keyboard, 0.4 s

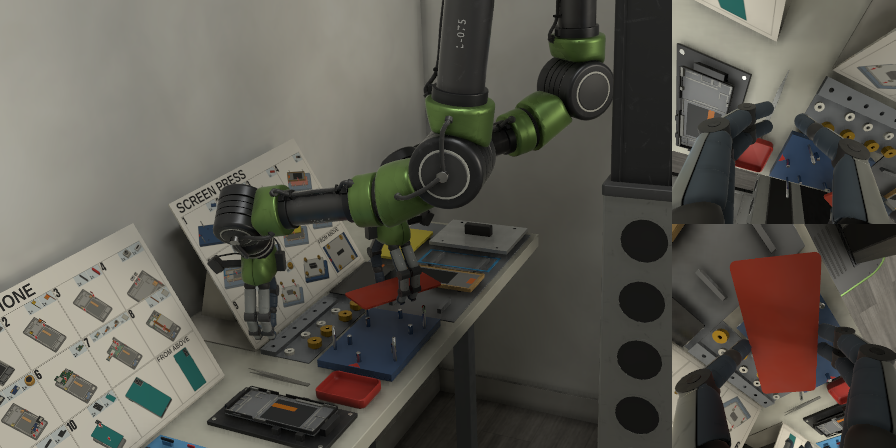R 46 707 1516, 0 100 1, 48 0 -88, 72, tips 0 -45 146, 12 44 147, -12 44 147. L -170 706 1392, 0 100 0, 19 0 98, 23, tips 0 21 146, 12 -20 147, -12 -20 147. Base. Camera 1599, -3 36 93, 100 8 0

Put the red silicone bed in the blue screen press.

R> a14 f6 s25 q16 x15
